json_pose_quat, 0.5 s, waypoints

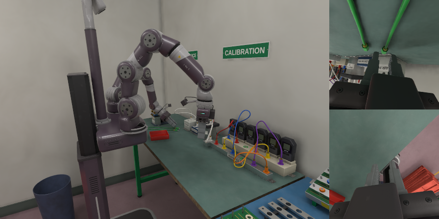R 304 -386 215, -7 5 -100, -65 -76 0, 23. L 497 249 38, 54 -48 -69, 67 74 0, 23. Base. Camera -150 -1025 533, 40 88 -25, 91 -42 -5
{"right": {"position": [0.304, -0.386, 0.215], "rotation": [0.014, -0.938, 0.345, 0.041], "gripper": 0.023}, "left": {"position": [0.497, 0.249, 0.038], "rotation": [0.368, 0.329, 0.858, -0.140], "gripper": 0.023}, "base": [0.000, 0.000, 0.000]}

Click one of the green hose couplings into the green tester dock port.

{"left": {"position": [0.507, 0.239, 0.019], "rotation": [0.369, 0.328, 0.859, -0.138]}}
